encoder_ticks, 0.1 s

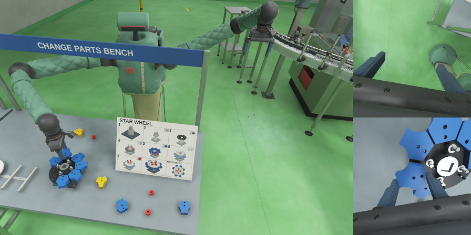R joints 101 44 -101 92 -83 86 -60, 853 -246 117, 0 0 -100, 96 29 -1, 57. L joints 35 119 -11 98 119 -112 2, 419 738 514, 0 0 -100, 0 -100 0, 110. Torso joints 582. Base. Camera 1503 354 970, -75 -2 -66, -5 100 3
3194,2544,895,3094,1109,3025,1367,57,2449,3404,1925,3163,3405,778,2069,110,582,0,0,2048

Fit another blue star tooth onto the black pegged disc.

3189,2546,895,3098,1104,3016,1370,47,2450,3404,1924,3163,3405,778,2069,110,582,0,0,2048
